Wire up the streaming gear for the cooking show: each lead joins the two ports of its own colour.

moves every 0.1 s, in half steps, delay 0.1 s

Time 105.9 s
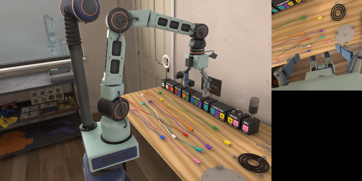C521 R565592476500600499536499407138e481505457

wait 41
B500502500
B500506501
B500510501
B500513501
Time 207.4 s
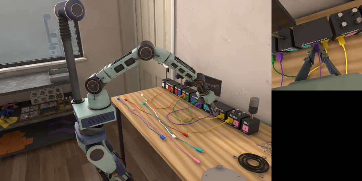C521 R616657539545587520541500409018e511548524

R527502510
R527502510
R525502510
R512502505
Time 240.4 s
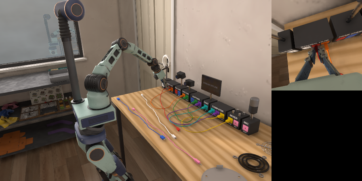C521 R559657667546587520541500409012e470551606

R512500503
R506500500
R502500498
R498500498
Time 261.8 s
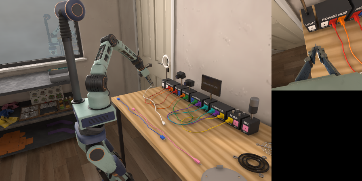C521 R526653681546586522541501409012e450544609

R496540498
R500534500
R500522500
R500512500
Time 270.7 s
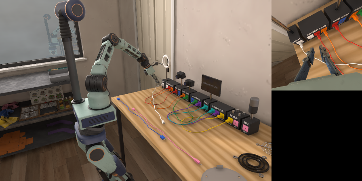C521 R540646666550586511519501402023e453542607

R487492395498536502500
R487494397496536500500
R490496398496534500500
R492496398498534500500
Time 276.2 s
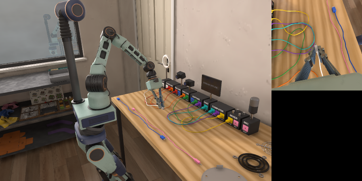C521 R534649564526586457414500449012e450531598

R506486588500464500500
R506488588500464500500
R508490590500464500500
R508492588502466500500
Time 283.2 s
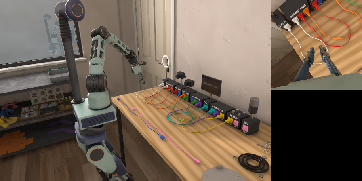C521 R509642656539592501501500400023e438529598

hold
hold
R500500500
hold
B500498500
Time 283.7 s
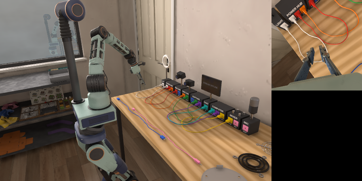C521 R507642655537593499499500400023e437529597

B499494500
B497489500
B495483500
B494477500
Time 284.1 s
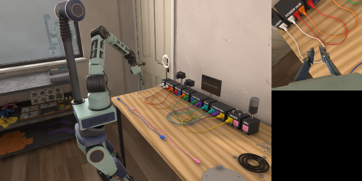C521 R508642652537593499499499400023e437529595

B493473500
B492469500
B491467500
B491465500
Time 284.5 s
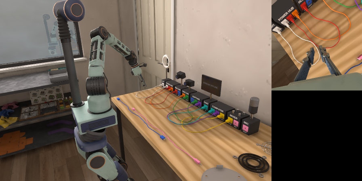C521 R510642641537593499499500400023e439529583

B491465499
B491466499
B491468500
B492471500
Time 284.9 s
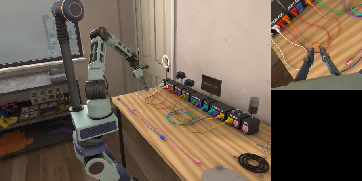C521 R513642625537593499499500400023e442529567

B493474500
B495479500
B496485500
B498491500
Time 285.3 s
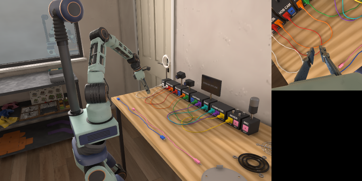C521 R515642613537593499499500400023e444529556

hold
hold
hold
hold
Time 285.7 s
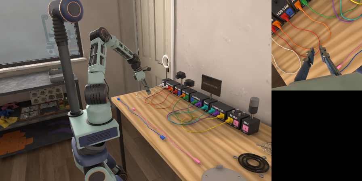C521 R515642611537593499499500400023e444529553

hold
R503500486500502500500
R508502467500506500500
R516502441500510498500
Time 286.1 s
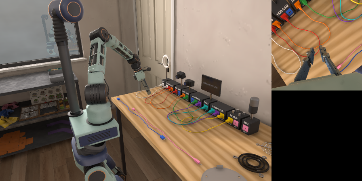C521 R515642610537593499498500400023e444528553

R521502419500514498500
R524502404500516498500
R526502398500516498500
R526502398498516498500
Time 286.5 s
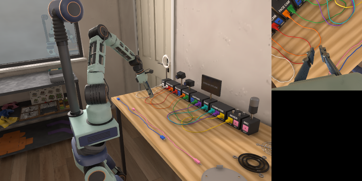C521 R520643593538592496489500401023e445524548

R528502398498518496500
R528504398498518496500
R526504398498516498500
R526502398498516498500
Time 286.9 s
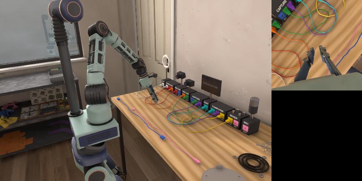C521 R526644571539591490476500403023e446519542

R525502396498518498500
R526502398498518498500
R528504398498518496500
R527504396498518496500
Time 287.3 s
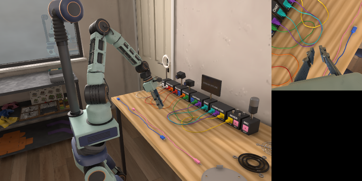C521 R532644548539591485464500407023e449516537

R526504398498516498500
R526504398498516498500
R528504398498518496500
R528504398498518496500
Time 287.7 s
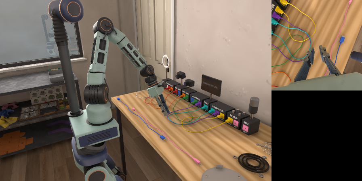C521 R538645525538590479452500412023e455515533

R526504398498516498500
R526504398498516498500
R525506396498518498500
R526508398496518498500
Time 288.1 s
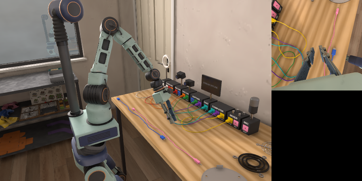C521 R544646503537589474441500419023e464515529

R528508398496518498500
R526510398498516498500
R526510400498516496500
R526512398498518496500
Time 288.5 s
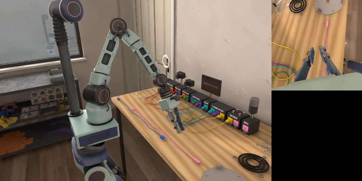C521 R551648480534588468431500427023e477517523

R526514400498516498500
R524518400498516498500
R524520404498516498500
R521522417498514498500
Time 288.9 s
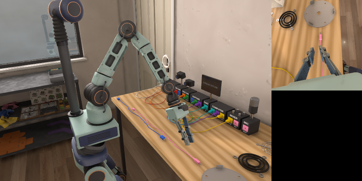C521 R556651458531587462422500437023e490521515

R518522431498510498500
R511516455498506498500
R505510480
R502504494
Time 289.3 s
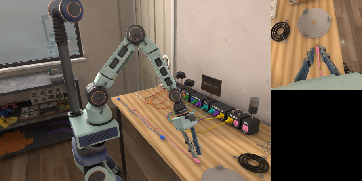C521 R561656443528587459418500443023e500526507

hold
hold
R500500500
R500502500500502500500
R500506504500508500500
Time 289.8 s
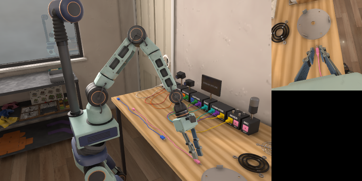C521 R561657442528587459417500444023e500527507

R501514508500514500500
R499526510500516500500
R499534508500514500500
R500528504
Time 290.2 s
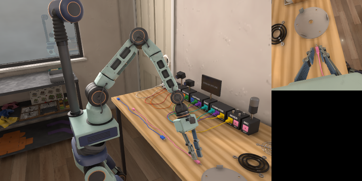C521 R561660443524587456413500451023e503531511

R500518502500502500500
R498508500
hold
hold
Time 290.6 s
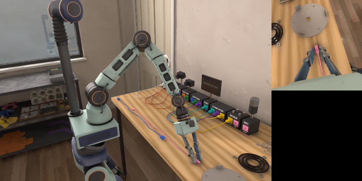C521 R561664444523586455411500454023e506534513

R500504500500500500490
R500504500500500500490
R500504500502500500490
R500502500502500500487
hold
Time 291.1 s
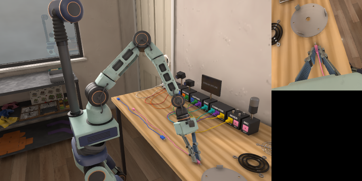C521 R561664444523587455411500454013e506534513

hold
hold
hold
hold
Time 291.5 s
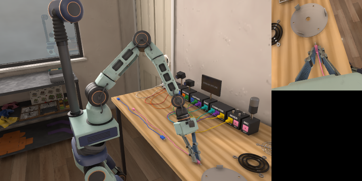C521 R561664444523587456411500454012e506534512

hold
R504490502500496500500
R508476505500492500500
R517458511500484500500
R525448516500476500500
R537450522500470500500
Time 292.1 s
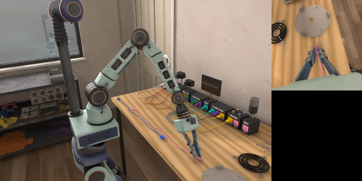C521 R563659445526587457414500448012e503530511

R546458527500466500500
R552466533500462500500
R554470535500462500500
R556476534500464498500
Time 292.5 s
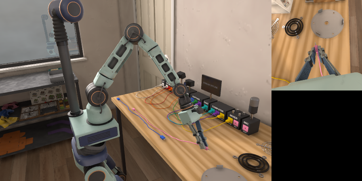C521 R572650452536587465430500428012e496523504

R556482534500464498500
R556486534500462500500
R560488536502462500500
R560492536502464500500
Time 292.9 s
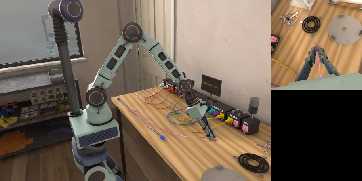C521 R584645460544586476453499412012e495522495

R561496538502462498500
R559498538502462498500
R558500536502462498500
R558504536500464500500e522532432
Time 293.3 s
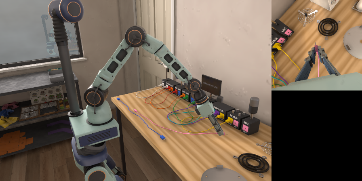C521 R598644468549587490479500402012e498524483

R560508536500462500500e526540434
R558510534502462498500
R558512536502464498500
R558516534502464498500
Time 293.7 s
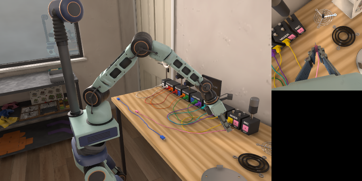C521 R610645476550587504508500400012e505533469

R556522534502464498500
R554526529502468498500
R552530527500474498500
R546532525500484498500
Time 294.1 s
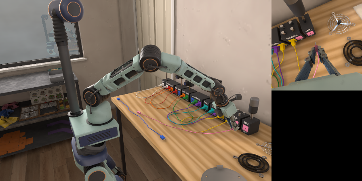C521 R623650484547587517534501406012e513547460

R535530520
R523520513500498500500
R512512507
R506504504
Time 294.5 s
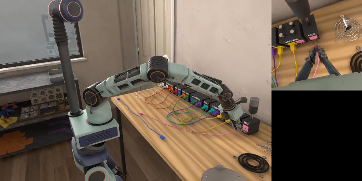C521 R631656488546586521541500409012e519559461

hold
hold
hold
R504502504500500498500
R511504509498500498500
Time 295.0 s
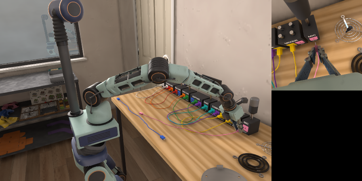C521 R632657488546586521541500409012e520559462

R513502509
R510500507
R510500503
R512502503
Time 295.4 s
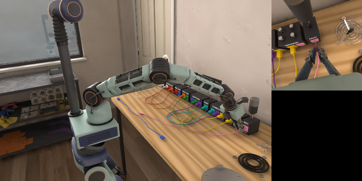C521 R634657490546586520541499409012e522561464

R514500505
R514500507
R516500507
R516500505
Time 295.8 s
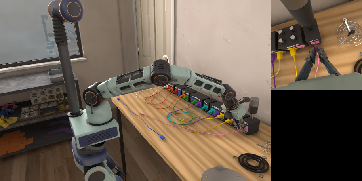C521 R636657491546586520541499409012e523564466

R512500505
R510500503
hold
hold
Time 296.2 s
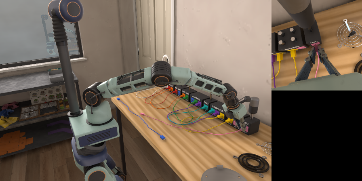C521 R637657492545587520541499409012e524565467

R516500505
R520500507
R525502508
R527502510
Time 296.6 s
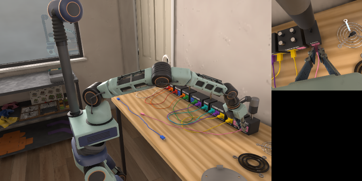C521 R638657492544587520542500409012e525566468

hold
hold
R510500503
R502502500
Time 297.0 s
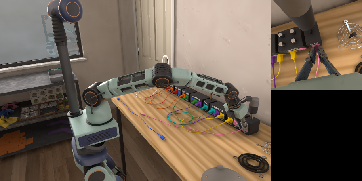C521 R639657492545587520542500409012e525568468

R498500498
R496500496
R494500496
hold
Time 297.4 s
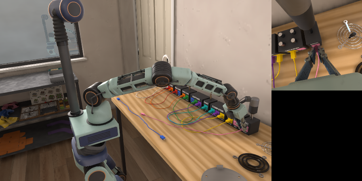C521 R639657492546586520541499409012e524565467

hold
R496500496500500502511
hold
R498498498
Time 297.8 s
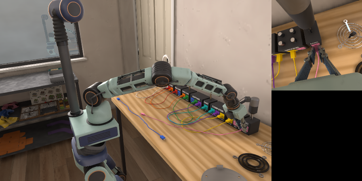C521 R638657492546586520541499409020e524565467

hold
R498498500
R488492501
R476482502500498500500
